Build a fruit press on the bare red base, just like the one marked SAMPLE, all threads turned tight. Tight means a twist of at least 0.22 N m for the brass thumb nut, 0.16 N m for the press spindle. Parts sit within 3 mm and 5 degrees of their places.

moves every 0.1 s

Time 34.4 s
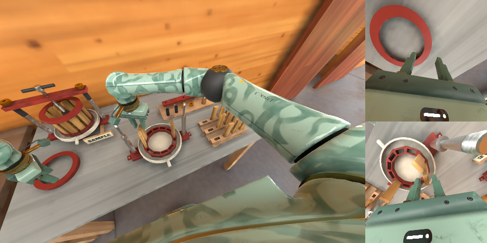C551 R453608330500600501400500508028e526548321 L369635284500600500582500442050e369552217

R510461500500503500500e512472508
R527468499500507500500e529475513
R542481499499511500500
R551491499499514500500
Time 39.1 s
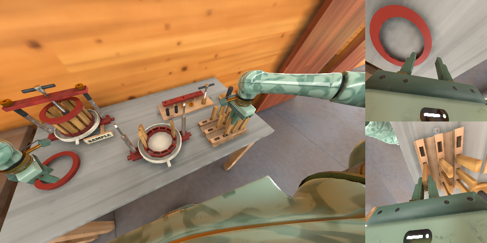C551 R560612342500600501457499590011e619540303 L369635284500600500582500442050e369552217

R482465496500498500500
R470467494500496500500
R461469493500495500500
R455471492499495499500
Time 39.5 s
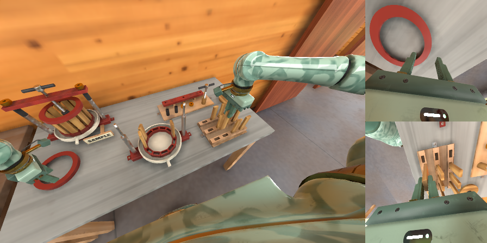C551 R549598340500600501453499588011e614535308 L369635284500600500582500442050e369552217

R455471491499495500500
R455471491500494500500
R455471491500494500500
R455472491500495500500e464477519
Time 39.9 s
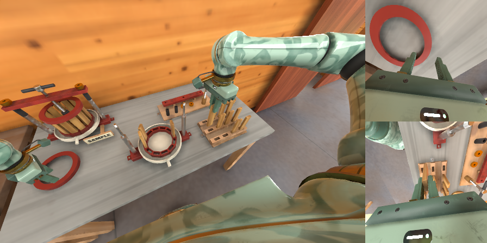C551 R530586336501600501446500584011e600528318 L369635284500600500582500442050e369552217

R454473491500494501500
R452478491500493501500
R450484491500493501500
R448490496500492501500
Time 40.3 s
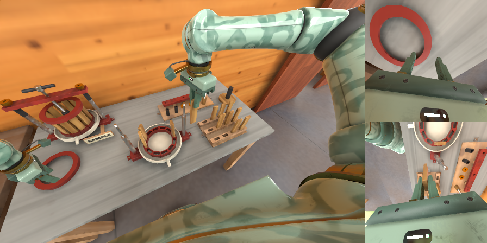C551 R510577332501600501438500579011e582521324 L369635284500600500582500442050e369552217

R447494501500491500500
R447496507500491500500
R448497512501491501500
R448498514501491501500
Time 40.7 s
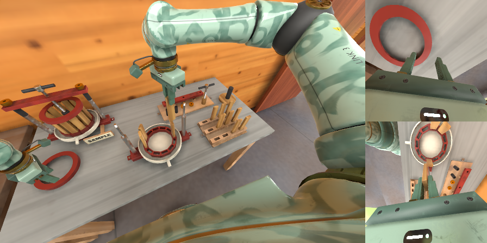C551 R487575333502600501428501570011e559520327 L369635284500600500582500442050e370552217

R448498515501491501500
R448499515501491501500
R451502514501492501500
R461517511501494501500
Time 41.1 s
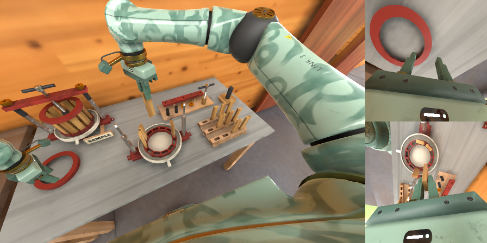C551 R465575339502600500420501560011e536523324 L369635284500600500582500442050e370552217

R474533507501496501500
R487544504501498501500
R496547502
R500546499
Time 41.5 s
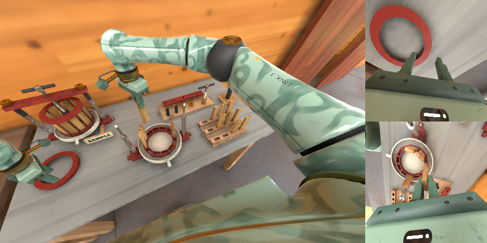C551 R457591340501600501418501557011e527535322 L369635284500600500582500442050e370552217

R500541497
R499532497
R499522497
R500511498
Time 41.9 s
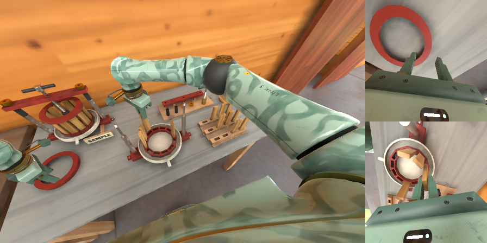C551 R456604339501600501418500557011e527543322 L369635284500600500582500442050e370552217

R500503499
hold
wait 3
R502500500
hold
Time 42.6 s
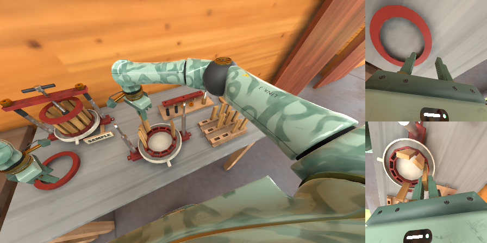C551 R456605339501600501418500557011e527544322 L369635284500600500582500442050e370552217

hold
hold
R500504499
R500509499
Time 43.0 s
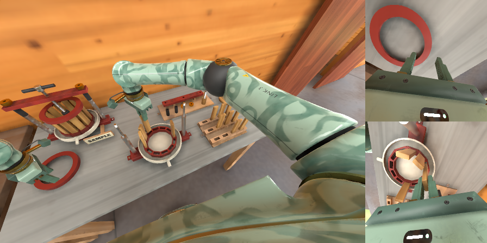C551 R457607339501600501418500557011e527544322 L369635284500600500582500442050e370552217

R500512500
R501512500
R501512499500499501500e500504501
R501512500
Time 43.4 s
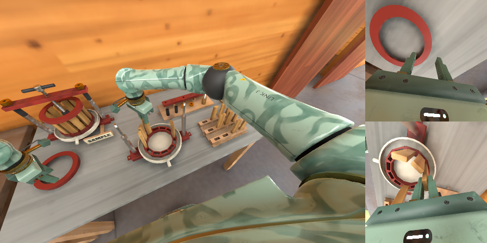C551 R457612339500600501417500556011e527547321 L369635284500600500582500442050e369552217

R500511500
R500511499
R500506499501500500500
R501502500
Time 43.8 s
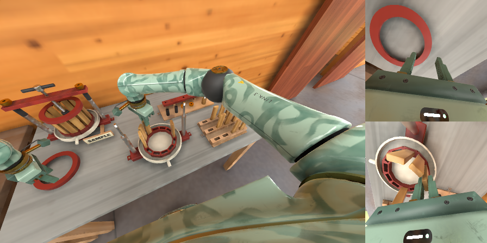C551 R456615339500600501417499556011e526549321 L369635284500600500582500442050e369552217

hold
hold
R501500500500500499517
hold
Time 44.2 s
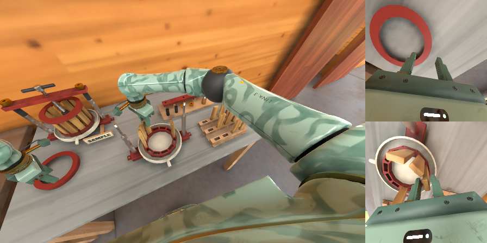C551 R457615339500600501417500556028e527549321 L369635284500600500582500442050e369552217

R500500500
hold
R500498499
R500489499
